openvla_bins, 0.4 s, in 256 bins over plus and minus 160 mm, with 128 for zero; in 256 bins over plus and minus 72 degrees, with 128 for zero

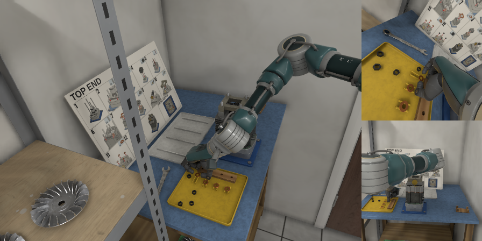R 57 184 855, 6 81 59, -87 -24 42, 13, tips 18 27 106, 17 67 108, 7 44 74, -10 40 66, -21 39 59. Base. Camera 1443, -10 -82 -57

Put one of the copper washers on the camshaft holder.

128 129 129 128 128 128 35 128 128 128 128 128 128 128 128 128 128 128 128 128 128 128 128 128 128
